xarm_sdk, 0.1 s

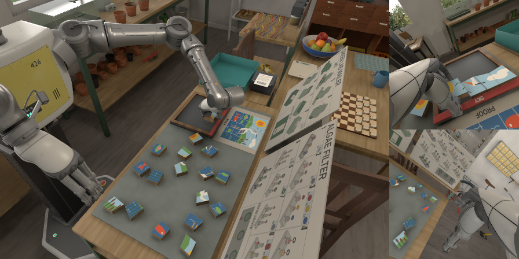R 486 -177 343, 0 0 -100, 100 0 0, 104, tips 9 -10 133, 25 112 135, 7 113 135, -11 113 131. L 553 468 68, 0 26 -97, 100 1 0, 27, tips 15 -20 122, 17 -80 124, 7 -48 68, -11 -47 60. Base. Camera 874 -339 835, -32 63 -70, 89 46 1
right.set_servo_cartesian([486.3, -177.0, 342.5, -179.9, 0.1, 90.0])
right.set_gripper_position(850)
right.move_thumb(8.8, -10.0, 133.1)
right.move_index(24.9, 112.2, 134.9)
right.move_middle(6.5, 112.7, 135.3)
right.move_ring(-11.4, 113.1, 131.3)
left.set_servo_cartesian([552.6, 468.3, 67.6, 179.9, -15.0, 90.7])
left.set_gripper_position(225)
left.move_thumb(14.7, -20.4, 122.3)
left.move_index(16.8, -79.8, 123.5)
left.move_middle(6.7, -48.2, 67.6)
left.move_ring(-11.1, -47.0, 60.2)
base.move(0.0, 0.0, 0.0)

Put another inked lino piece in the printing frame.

right.set_servo_cartesian([486.2, -177.1, 342.5, -179.9, 0.1, 90.0])
left.set_servo_cartesian([553.2, 467.9, 65.6, 180.2, -15.1, 90.9])
left.set_gripper_position(99)
left.move_thumb(15.7, -32.4, 120.3)
left.move_index(18.5, -68.3, 120.2)
left.move_middle(6.7, -48.3, 68.0)
left.move_ring(-11.0, -46.5, 60.1)
base.move(0.1, -0.1, 0.0)
